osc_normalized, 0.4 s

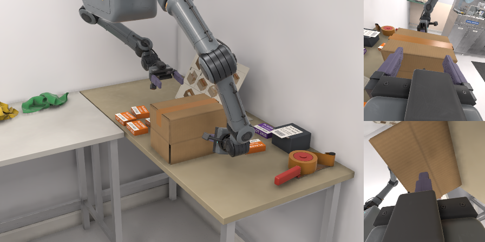R 238 -259 123, 14 95 -27, -27 -22 -94, 0. L 251 65 243, -7 -98 -16, -100 8 0, 94. Base. Camera -787 -1671 972, 49 77 -41, 85 -53 1

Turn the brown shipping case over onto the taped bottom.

[0.018, 0.103, 0.000, 0.000, 0.000, 0.014, 0.99, -0.012, -0.071, -0.519, -0.004, 0.001, 0.041, -1.00, 0.000, 0.000, 0.000]
